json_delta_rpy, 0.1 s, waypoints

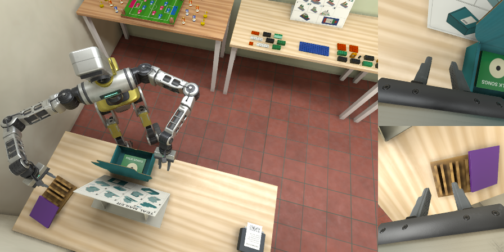R 399 -458 958, 13 8 -99, 65 -76 2, 45. L 547 130 895, 40 -30 -86, -59 -80 0, 38. Base. Camera 947 149 2188, -41 14 -90, 38 92 -2

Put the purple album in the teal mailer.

{"right": {"position": {"x": 45.0, "y": -68.8, "z": -7.9}, "rotation": {"roll": 3.4, "pitch": -1.4, "yaw": -2.4}}, "left": {"position": {"x": 0.3, "y": 0.1, "z": -0.3}, "rotation": {"roll": 0.0, "pitch": 0.0, "yaw": 0.2}}}
